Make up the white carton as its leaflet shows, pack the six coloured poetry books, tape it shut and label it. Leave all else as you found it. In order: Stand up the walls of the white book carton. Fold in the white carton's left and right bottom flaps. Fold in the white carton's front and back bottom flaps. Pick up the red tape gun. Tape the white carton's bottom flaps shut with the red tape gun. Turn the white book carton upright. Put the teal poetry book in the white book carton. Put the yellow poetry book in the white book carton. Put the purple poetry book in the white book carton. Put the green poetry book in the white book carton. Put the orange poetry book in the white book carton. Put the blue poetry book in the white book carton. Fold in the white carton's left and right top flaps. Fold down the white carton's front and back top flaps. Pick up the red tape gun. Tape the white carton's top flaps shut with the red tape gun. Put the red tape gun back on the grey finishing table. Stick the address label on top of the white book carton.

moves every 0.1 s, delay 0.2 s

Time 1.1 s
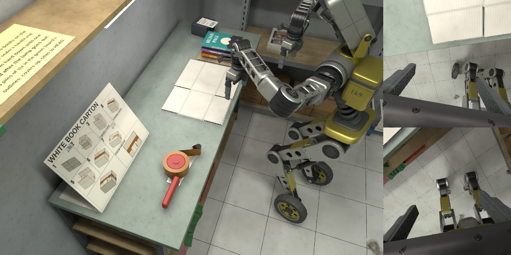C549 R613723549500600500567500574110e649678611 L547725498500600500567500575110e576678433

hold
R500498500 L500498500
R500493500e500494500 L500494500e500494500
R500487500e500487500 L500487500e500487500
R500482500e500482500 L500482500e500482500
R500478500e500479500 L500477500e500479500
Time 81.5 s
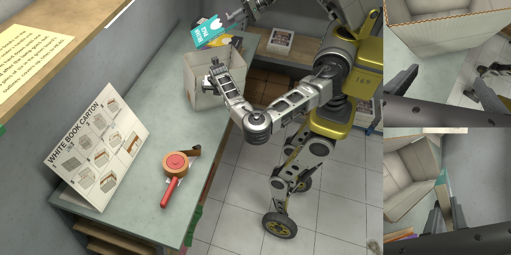C549 R541678558416551482450414490016e642658613 L527724497506587549599500489101e548675402

R500503489500497500500
hold
hold
hold
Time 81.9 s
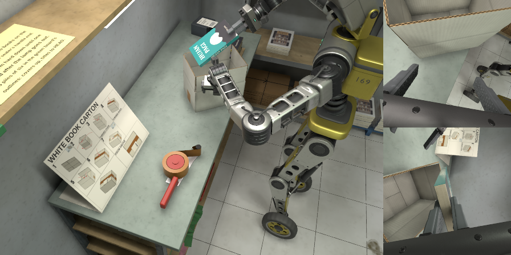C549 R540682541421555473447417483016e632658609 L527724497506587549599500489101e548675402

R500499501500500502500
R495514499501501499500
R487541496503501493500
R481560493504500489500
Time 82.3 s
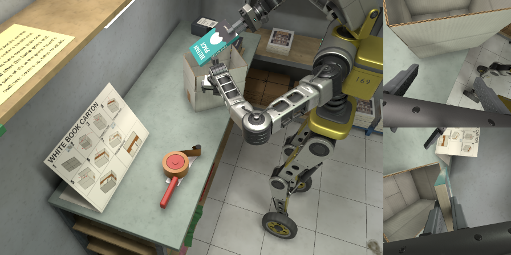C549 R540682542421555473448416483016e633658609 L527724497506587549599500489101e548675402

R480564493505500487500
R481560493505500487500
R482554493505500488500e470511477
R485543495504501490500
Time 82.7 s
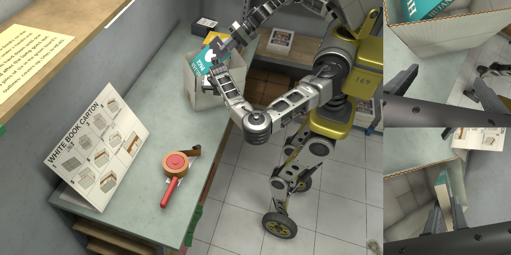C549 R533705539431568477435427479016e621665604 L527724497506587549599500489101e548675402

R488530497503501493500
R492522498502500495500
R493519498502500496500
R495515498502500495540
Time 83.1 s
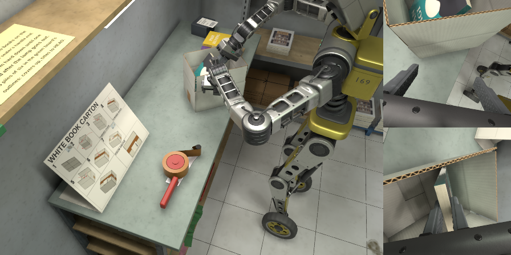C549 R526725537443580482424440476016e610669595 L527724497506587549599500489101e548675402

R501511500502500495540
R505512502502500496540
R504516502501500495540
R507524502502500492540
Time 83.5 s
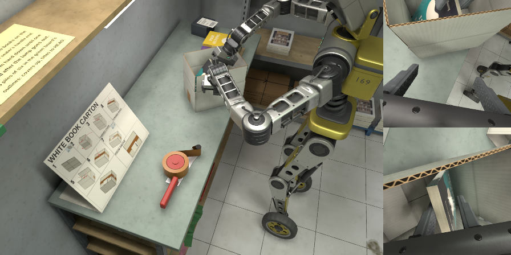C549 R524733536450585484419448474058e606672590 L527724497506587550599500489101e548675402

R514534505504500488520
R517538506505500486500
R515538505505500487500
R512536503504500489500e493511486
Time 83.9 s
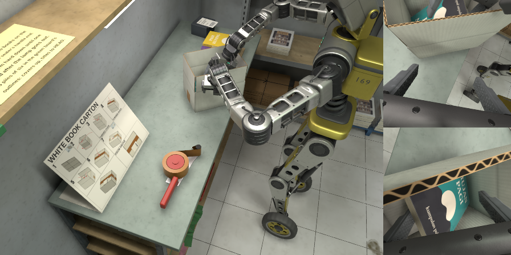C549 R529745538464592488412462472110e604677587 L527724497506587549599500489101e548675402

R508532503503500491500
R505525502502500494500
R504518501501500496500
R504510501501500498500
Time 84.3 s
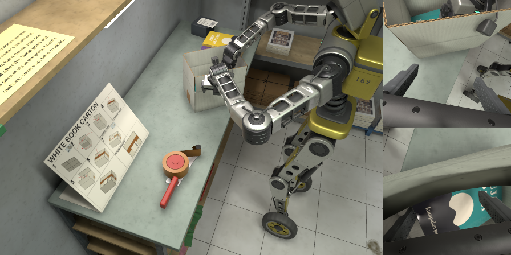C549 R533759540477597493408476470110e602681582 L527724497506587549599500489101e548675402

R507504502501500498500
R506499502
hold
R500500501
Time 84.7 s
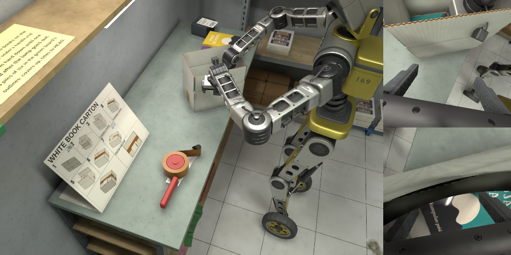C549 R536764540482598494407481470110e602684580 L527724497506587549599500489101e548675402

hold
R500500500
R499484499
R496457498
R495439499500500501500e500466511
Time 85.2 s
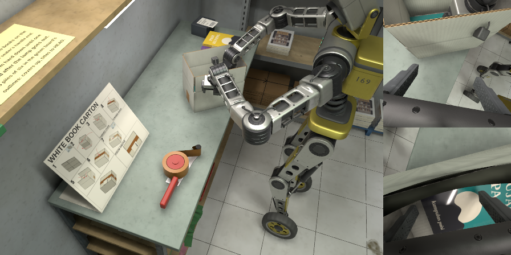C549 R537763540483598495406482470110e602682581 L527724497506587549599500489101e548675402

R497434499499500503500e501462512
R498434499498500504500
R498434500498500504500
R498434501499500504500
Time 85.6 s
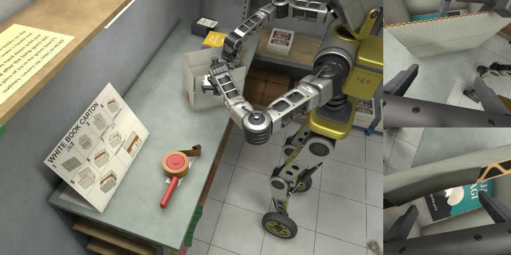C549 R535737540479598494407478470110e603667587 L527724497506587549599500489101e548675402

R499435502499500504500e507469506
R498443515498502507500e515475514
R497457536497505512500e529485527
R495475554496508516500e538498534
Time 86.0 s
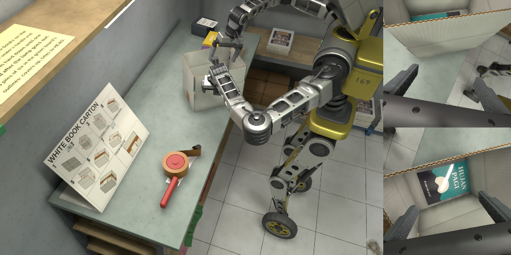C549 R534711540473596492409472470110e606657590 L527724497506587550599500489101e548675402

R495489562496509518500e543508535
R496499565497510518500
R498502566497510518500
R502506566497510517500
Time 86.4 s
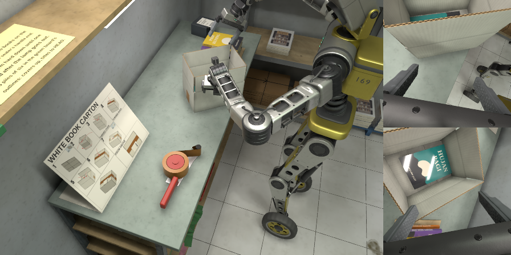C549 R533698561451587491415450482110e621655603 L527724497506587550599500489101e548675402

R509511564498511516500
R516517561500513514500
R523522557501514513500e546515509
R527526554502514512500e543515505
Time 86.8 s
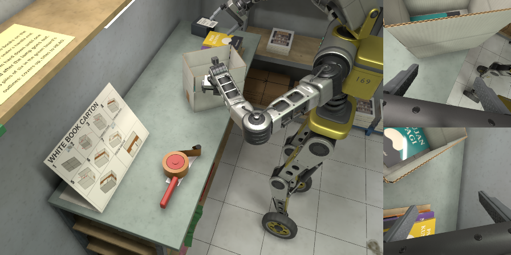C549 R534701591429571498429429497110e642663613 L527724497506587550599500489101e548675402

R529529552502515512500e541516502
R525533546502515512500
R519539535502513510500
R512538524502510508500
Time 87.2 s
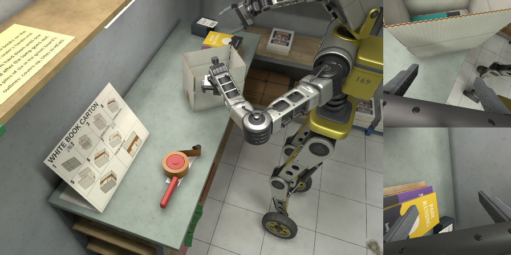C549 R547714618418554519447416510110e664673615 L527724497506587549599500489101e548675402

R506533514502508507500
R502522507501505505500
R500509502
R500501501
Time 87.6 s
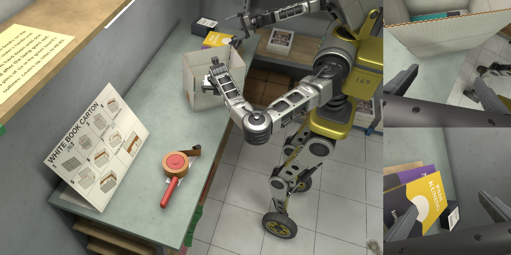C549 R552729627416543532459410515110e667683613 L527724497506587549599500489101e548675402

hold
hold
R498508500
R497514499
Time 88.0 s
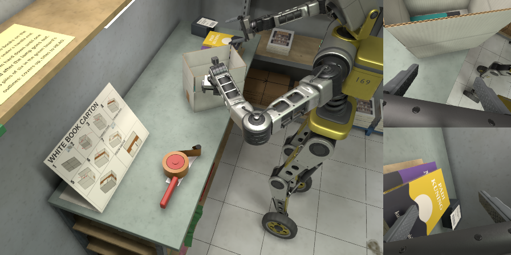C549 R552730627416542533460409515110e667684613 L527724497506587549599500489101e548675402

R498513499
R501507499
R510504497
R519504494
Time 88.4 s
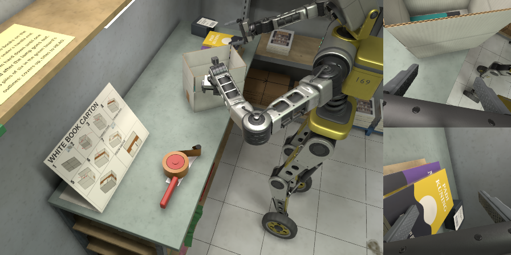C549 R551734627415542533461409515109e665686612 L527724497506587550599500489101e548675402

R524504492
R523503492
R516496494
R512489496
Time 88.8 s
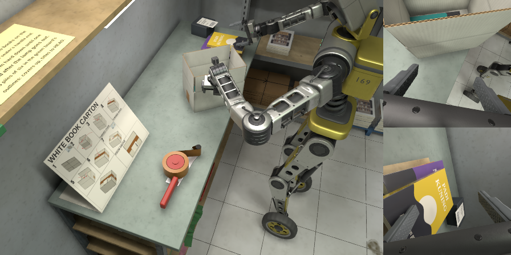C549 R560734624415542533461409515109e673685612 L527724497506587550599500489101e548675402

R522490492
R535500487
R537513486
R529524489
